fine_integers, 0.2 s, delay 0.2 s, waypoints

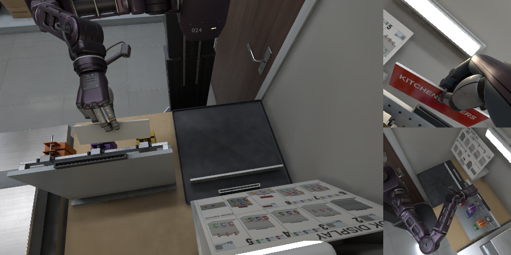R 510 -316 1330, 49 7 -87, 87 -2 49, 0, tips 12 35 104, 20 45 105, 6 46 105, -8 35 47, -18 35 43. Base. Camera 770 -207 1768, -44 13 -89, 20 98 4
51043,-31650,133037,19669,19599,5902,0,1249,3544,10400,2025,4486,10523,555,4563,10493,-806,3490,4744,-1821,3467,4294,0,0,0

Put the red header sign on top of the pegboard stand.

51057,-38905,132137,19657,19551,5908,0,1975,7539,7417,1397,2156,9119,357,2365,8993,-905,3597,4635,-1769,3381,4378,5,1,-1
